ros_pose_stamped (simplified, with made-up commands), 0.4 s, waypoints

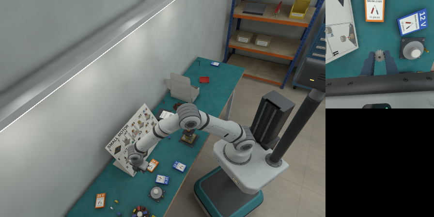R 610 -229 136, 1 0 -100, -52 86 -1, 21. Base. Camera 652 354 1273, -26 -62 -74, -86 50 -11
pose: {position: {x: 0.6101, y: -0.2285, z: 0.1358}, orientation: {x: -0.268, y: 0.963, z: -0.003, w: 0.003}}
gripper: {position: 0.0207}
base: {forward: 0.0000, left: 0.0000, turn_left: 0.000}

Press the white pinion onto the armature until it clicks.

pose: {position: {x: 0.4626, y: -0.2643, z: 0.1557}, orientation: {x: -0.268, y: 0.963, z: -0.002, w: 0.000}}
gripper: {position: 0.0086}
